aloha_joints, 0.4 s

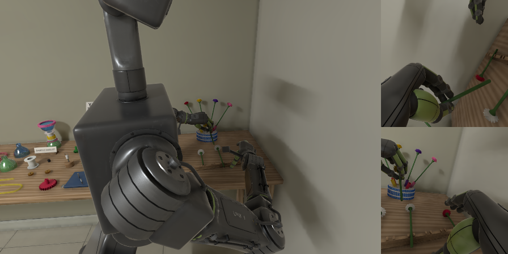R joints 45 -8 -74 69 57 -19 10, 404 316 116, -11 65 -75, 56 67 49, 96, tips 15 -12 123, 21 106 124, 4 106 125, -13 107 122, -28 104 102. L joints -21 21 58 111 -100 58 105, 342 544 153, 59 28 -75, -79 38 -48, 3, tips 15 -37 125, 24 -56 126, 7 -55 126, -10 -41 63, -21 -39 57. Torso joints 457. Base. Camera 63 -461 637, 16 90 -41, 98 -19 -4
[-0.360, 0.361, 1.006, 1.930, -1.751, 1.018, 1.834, 0.03, 0.015, -0.037, 0.125, 0.024, -0.056, 0.126, 0.007, -0.055, 0.126, -0.010, -0.041, 0.063, -0.021, -0.039, 0.057, 0.778, -0.136, -1.285, 1.196, 1.000, -0.334, 0.168, 1.00, 0.015, -0.012, 0.123, 0.021, 0.106, 0.124, 0.004, 0.106, 0.125, -0.013, 0.107, 0.122, -0.028, 0.104, 0.102, 0.457, 0.000, 0.000, 0.000]

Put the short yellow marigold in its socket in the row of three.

[-0.352, 0.227, 1.130, 2.013, -1.796, 0.873, 1.704, 0.00, 0.015, -0.041, 0.124, 0.024, -0.055, 0.125, 0.007, -0.052, 0.125, -0.010, -0.040, 0.064, -0.021, -0.039, 0.058, 0.778, -0.137, -1.281, 1.199, 0.994, -0.339, 0.173, 1.00, 0.015, -0.012, 0.123, 0.021, 0.106, 0.124, 0.004, 0.106, 0.125, -0.013, 0.107, 0.122, -0.028, 0.104, 0.102, 0.455, 0.000, 0.000, 0.000]
